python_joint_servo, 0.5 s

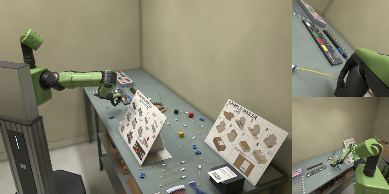R joints -40 102 129 -52 106, 454 -380 49, 27 -14 -95, 94 -18 29, 0, tips 18 38 106, 19 51 107, 7 43 71, -10 40 63. Torso joints 605. Base. Camera -1138 -1252 913, 85 34 -41, 37 -93 -1
arm.servo_j([-0.692, 1.777, 2.256, -0.911, 1.850])
arm.gripper.move(0.000)
arm.move_thumb(0.018, 0.038, 0.106)
arm.move_index(0.019, 0.051, 0.107)
arm.move_middle(0.007, 0.043, 0.071)
arm.move_ring(-0.010, 0.040, 0.063)
torso.move(0.605)
base.move(0.000, 0.000, 0.000)

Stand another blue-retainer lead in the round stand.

arm.servo_j([-0.428, 1.682, 2.353, -1.234, 1.600])
arm.move_thumb(0.018, 0.039, 0.105)
arm.move_index(0.020, 0.050, 0.107)
arm.move_middle(0.006, 0.043, 0.071)
arm.move_ring(-0.010, 0.040, 0.064)
torso.move(0.604)
